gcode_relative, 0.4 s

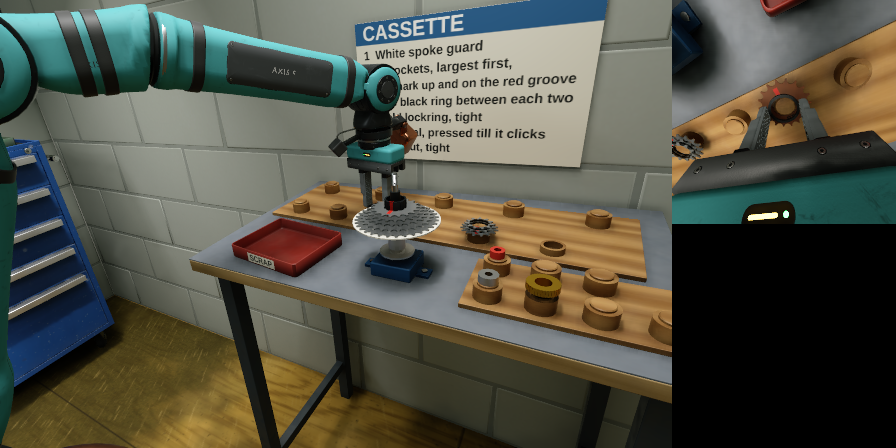R 802 169 55, 0 0 -100, -40 92 0, 42. Base. Camera 473 -503 351, 30 86 -41, 93 -37 -10

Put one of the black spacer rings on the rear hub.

G91 G1 X-23.2 Y-75.8 Z81.1 A0.0 B0.0 C0.0 S36.8
